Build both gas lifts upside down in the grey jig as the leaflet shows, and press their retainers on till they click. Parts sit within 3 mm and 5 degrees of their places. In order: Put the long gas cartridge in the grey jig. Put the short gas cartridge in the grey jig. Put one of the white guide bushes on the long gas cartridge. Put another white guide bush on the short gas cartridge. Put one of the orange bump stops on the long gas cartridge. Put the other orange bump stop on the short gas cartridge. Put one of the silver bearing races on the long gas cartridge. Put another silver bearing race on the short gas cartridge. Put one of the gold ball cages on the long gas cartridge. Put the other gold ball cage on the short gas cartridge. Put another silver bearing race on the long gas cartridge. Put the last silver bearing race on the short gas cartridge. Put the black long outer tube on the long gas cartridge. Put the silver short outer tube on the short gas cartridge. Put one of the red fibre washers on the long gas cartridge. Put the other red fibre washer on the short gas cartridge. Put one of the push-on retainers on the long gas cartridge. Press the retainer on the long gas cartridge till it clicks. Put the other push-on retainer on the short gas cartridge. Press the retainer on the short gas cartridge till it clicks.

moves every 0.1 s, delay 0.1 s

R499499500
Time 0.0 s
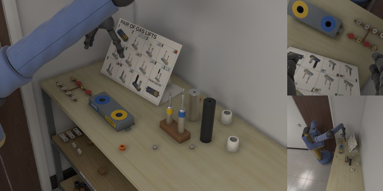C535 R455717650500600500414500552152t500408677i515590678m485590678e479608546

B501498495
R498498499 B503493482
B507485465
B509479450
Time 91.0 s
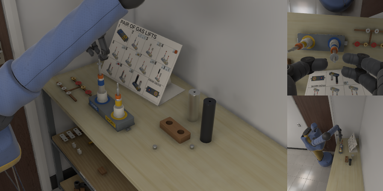C535 R448711626500600500442500581025t500475659i515522660m485522660e484598526

R466519512t500500499i500498499m500499499e499509527
R465533513t500504498i500495498m500496498e502516534
R466540512t500500499i500499500m500499500e503521537
R468543513t500503499i500497499m500497499e503524538
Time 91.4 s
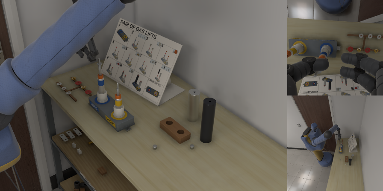C535 R435720631500600500442500581019t500478657i515519659m485519659e483603541

R469544514t500500501i500502501m500502501e501525539
R471545515e500527541
R472545517m500502501e499529542
R474545519e497530542
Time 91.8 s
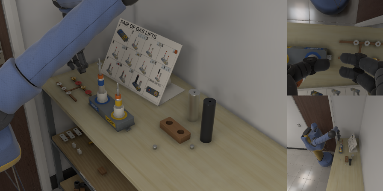C535 R423739637500600500441501581019t500478658i515520660m485520660e482613559

R475545520e494531541
R476545521e493532540
R478543521e492532538
R482538518e493529532
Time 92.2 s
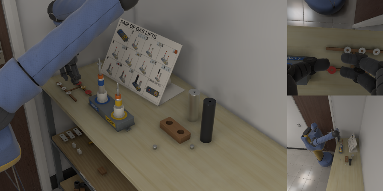C535 R413759645500600499441501581020t500478658i515520660m485520660e478626577

R487531515e495525524
R492523509e498519515
R497516504
R499508501
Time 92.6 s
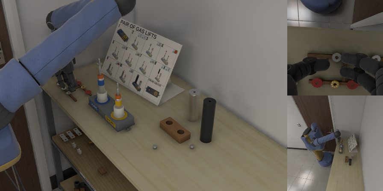C535 R409771651500600500441500581020t500478658i515520660m485520660e476634584

R499502500
hold
hold
R499504500
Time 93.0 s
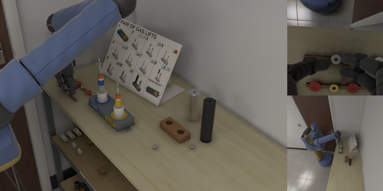C535 R409773651500600500441500581020t500478658i515520660m485520660e476635585

R498510501
R498511501
R499508500
R499504500
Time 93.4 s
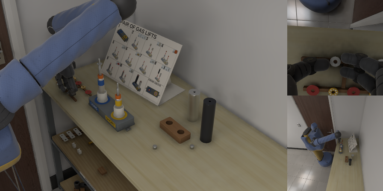C535 R409777651500600500441500581020t500478658i515520660m485520660e476638586

hold
R499500500t500504501i500496500m500496500
Rt500505501i500495500m500495500
Ri500495500m500495500
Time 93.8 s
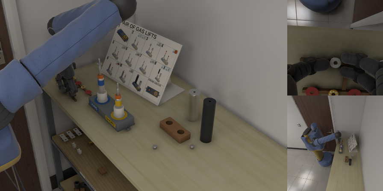C535 R409777651500600500441500581016t500480658i515518660m485519660e476638586

Rt500503501i500495500m500495500
Rt500503501i500495500m500495500
Ri500495500m500495500
Rt500498500i500495500m500495500
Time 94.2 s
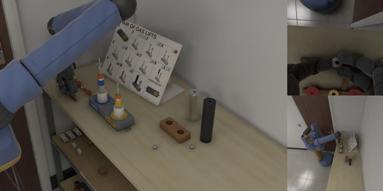C535 R409777651500600500441500581007t500484659i515513661m485513661e476638586

Ri500494500m500494500
Rt500501499i500499499m500499499
Ri500500499m500500499
hold
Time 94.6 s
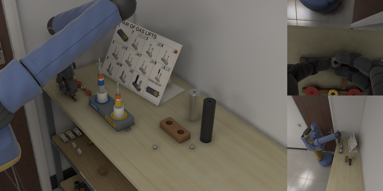C535 R409777651500600500441500581006t500482658i515510661m485511661e476638586

hold
hold
R499499500
R499496500
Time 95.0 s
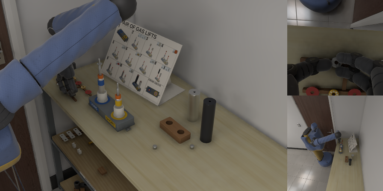C535 R409777651500600500441500581006t500483658i515511660m485512660e476638586

R499492500
R500488498
R503482492e504487488
R508477485e508482480
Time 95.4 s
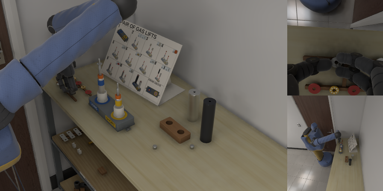C535 R409773650500600500441500581006t500483658i515511660m485512660e477635583

R514471474e514479468
R517469463e519478458
R517467457e520477452
R516468455e519478451
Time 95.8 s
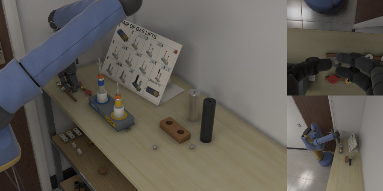C535 R416760636500600501441499581006t500483658i515511660m485512660e484625567

R516469454e518479448
R517469455e516479446
R522468457e515481442
R527467462e513483439
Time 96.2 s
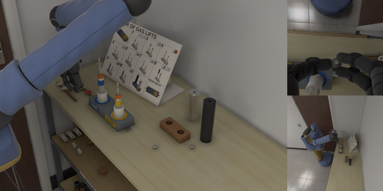C535 R424748617500600501441499581006t500483658i515511660m485512660e490615544

R534467467e511485437
R539468474e509488439
R544469481e507491444
R547470485e504494450
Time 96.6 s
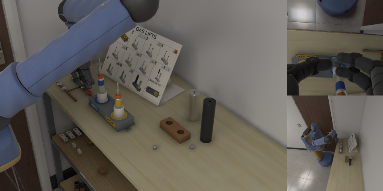C535 R440735605500600501441499581006t500483658i515511660m485512660e494610519

R549471488e502495454
R549473489e501497458
R548475488e500498463
R544480487e501500468
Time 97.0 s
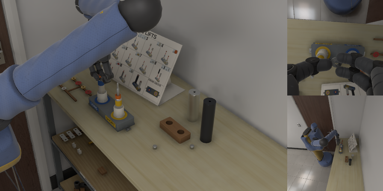C535 R461724600499600500441499581006t500483658i515511660m485512660e495608500

R534491490e503504479
R524503494e504507490
R513510499
R505512501
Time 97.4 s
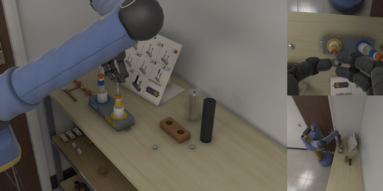C535 R472724597499600500441499581006t500483658i515511660m485512660e496610494

R501508501
hold
hold
hold
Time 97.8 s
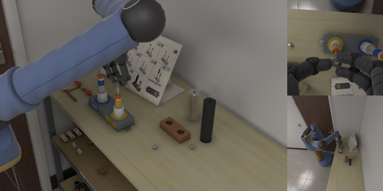C535 R473726597500600500441500581006t500483658i515511660m485512660e497611495

hold
hold
R498499501
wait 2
R498498500
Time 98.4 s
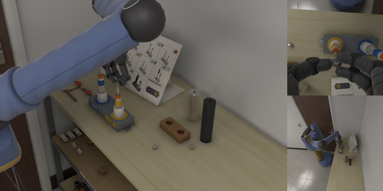C535 R472726597500600500441500581006t500483658i515511660m485512660e497611495

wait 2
R499501500
R499503500
R499505500
R499506500
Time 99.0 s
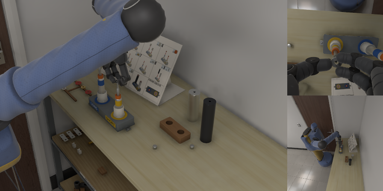C535 R472727597500600500441500581006t500483658i515511660m485512660e497612495

R498508500
R498510500
R498510500
R499509500
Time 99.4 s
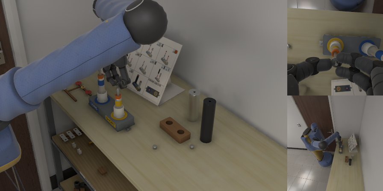C535 R472731597500600500441500581006t500483658i515511660m485512660e499615497

R499505501t500499500i500502500m500502500
Rt500495501i500508500m500508500e501501499
R498499500t500492500i500512500m500511500
Ri500511500m500511500
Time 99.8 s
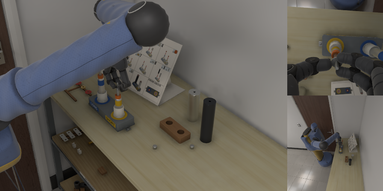C535 R472734597500600500441500581013t500480659i515515660m485516660e499615497

Ri500509500m500508500
Ri500507500m500507500
Ri500502500m500502500
Ri500499500m500499500
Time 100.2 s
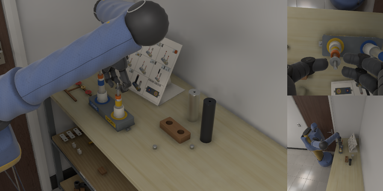C535 R472734597500600500441500581028t500475658i515526660m485526660e499615497

Ri500498500m500498500
hold
hold
R499488500
R499477501t500502500i500498500m500497500
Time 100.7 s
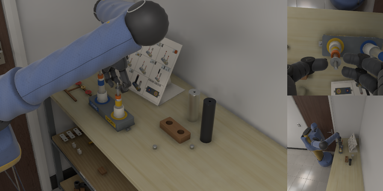C535 R472733597500600500441500581027t500475658i515524660m485524660e499614496

R497472504500498500500t500502499i500498499m500498499e492487496
R495473508500496500500t500502500i500498500m500498500
R493471521500491500500t500503499i500497499m500498499
R490469533500486500500t500501501i500499501m500499501
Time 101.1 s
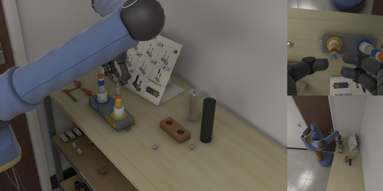C535 R471722599500600500438500579023t500477658i515522659m485522659e495608498

R487472544500483500500t500502499i500498499m500498499e484480539
R485477548500481499500t500499501i500501501m500500501
R483485548500481499500
R482491545500481500500m500501501
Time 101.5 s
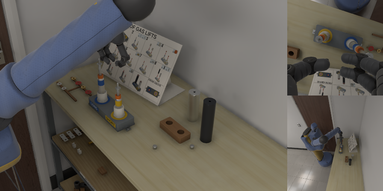C535 R467712617500600500420500561020t500478658i515521660m485521660e488600516

R480499542501480500500e488496541
R478506539501480500500e488498540
R476513534501481500500e491502538
R475518531501481500500
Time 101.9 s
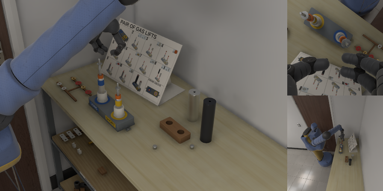C535 R459713634500600499407500536022t500477659i515522660m485521660e482599533

R476523527501480500500
R477527524501480500500
R478530522501481500500
R477532521501481500500e495513531
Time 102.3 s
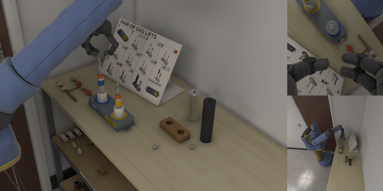C535 R449723646500600499400500508022t500477659i515522660m485521660e480603548

R478533519501481500500e494513531
R479535517501480500500e496516530
R480538516501480500500e497520530
R479540515501481500500e496522531
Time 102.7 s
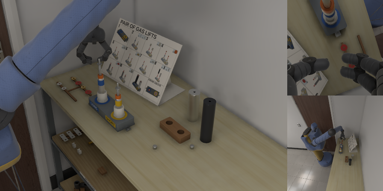C535 R441738654500600499402500479022t500477659i515522660m485521660e476609562

R477543515501481500500e495523533
R477545514501481500500e494524533
R476544512501483500500e494525532
R477541510501485500500e494525529
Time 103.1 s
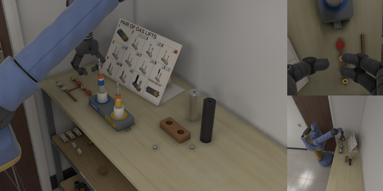C535 R432757660500600499412500453022t500477659i515522660m485521660e473618576

R482531507501489500500e496520522
R488522504501493500500e497516515
R493516502
R496513501
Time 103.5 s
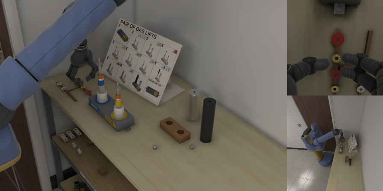C535 R426770663500600500419500441022t500477659i515522660m485521660e471625583

R498507501500500500500
R498502500
hold
hold
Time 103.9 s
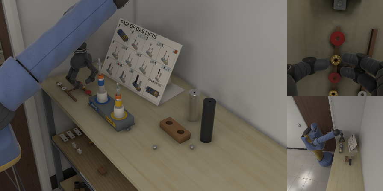C535 R425773663500600500419500441022t500477659i515522660m485521660e471626584

R499507500
R500514501
R499515501
R499509501
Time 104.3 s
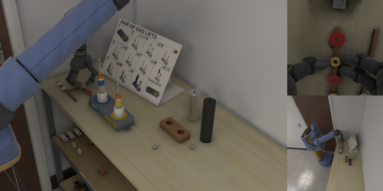C535 R426777663500600500419500441022t500477659i515522660m485521660e472630586

R498504500
hold
hold
Rt500505500i500495500m500495500
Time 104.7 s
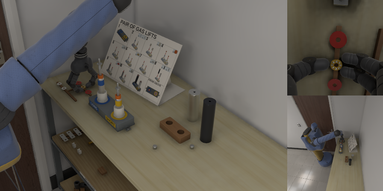C535 R425778663500600500419500441022t500477659i515522660m485521660e472630586

hold
Rt500505500i500495500m500495500
Rt500499500i500495500m500500499
Ri500495500m500500499
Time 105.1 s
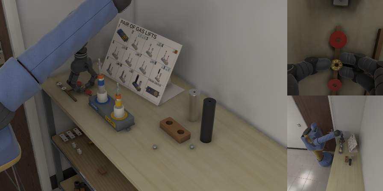C535 R425778663500600500419500441014t500480659i515516660m485519661e472630586

Ri500495500
Rt500502498i500499499m500497499
hold
hold
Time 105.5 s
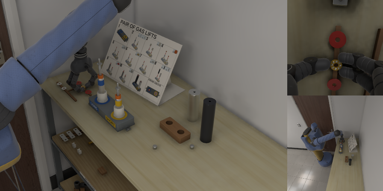C535 R425778663500600500419500441014t500480658i515515660m485518660e472630586

Rt500502500
hold
hold
R499491499
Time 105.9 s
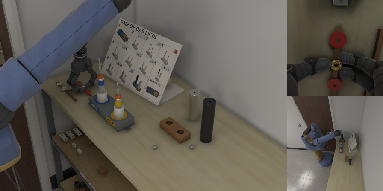C535 R425778663500600500419500441014t500480659i515515660m485518660e472630586

R499482498e499488494
R499472495e499481488
R499465490e500477483
R502457483e504473474
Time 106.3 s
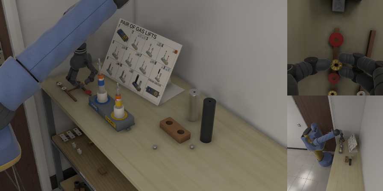C535 R425769661500600500419500441014t500480659i515515660m485518660e472623581

R506452477e506468466
R509451474e506468462
R512452473e506470460
R514453473e506472458
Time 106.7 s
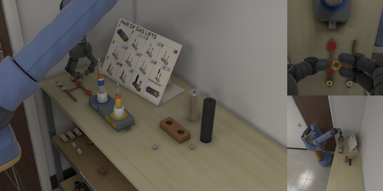C535 R429749650500600501419501441014t500480659i515515660m485518660e474609565

R517454473e506473457
R519454473e504475456
R521454474e502476456
R523455475e501478455
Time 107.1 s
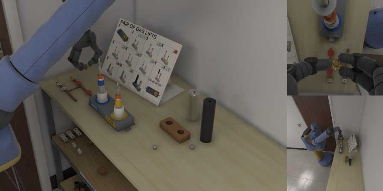C535 R437730639500600501419500441014t500480659i515515660m485518660e476597546

R524456476e500480457
R524460476e500484459
R523467478e500487464
R519481483
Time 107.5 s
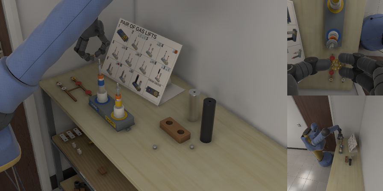C535 R447714629500600501419500441014t500480659i515515660m485518660e476590528

R514494490
R508505496
R503510499
hold
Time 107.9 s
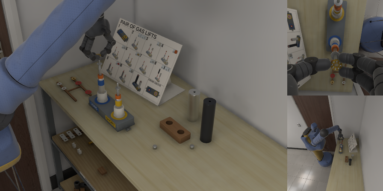C535 R452714626500600500419500441014t500480659i515515660m485518660e478591525

R498502499
hold
R499499500
hold
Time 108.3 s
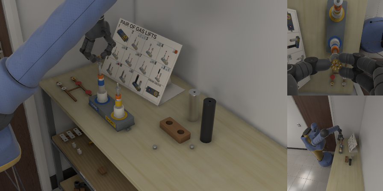C535 R452715626500600500419500441014t500480659i515515660m485518660e478591525

hold
R499501501
R499503501
R499504501
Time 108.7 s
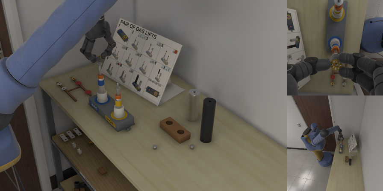C535 R452716626500600500419500441014t500480659i515515660m485518660e478591525

R499505500
R499507500
R498509500
R498509500
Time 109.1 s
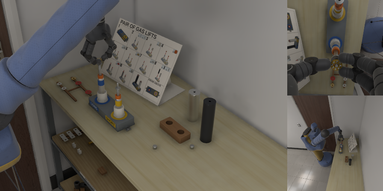C535 R452719626500600500419500441014t500480659i515515660m485518660e479593527

R498509500i500499499m500499500e503504503
Rt500501500
Rt500499500i500501500m500501500
Rt500498500i500503501m500502500
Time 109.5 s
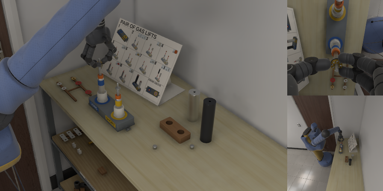C535 R452722626500600500419500441014t500480659i515515660m485519661e480594528

Rt500496500i500504501m500504500
Rt500495499i500505500m500505499
Rt500497500i500507500m500503500
Ri500505500
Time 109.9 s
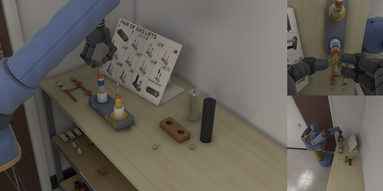C535 R452722626500600500419500441024t500475658i515520660m485523660e480594527

hold
hold
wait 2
R499489500
R499479501t500502500i500499500m500499500
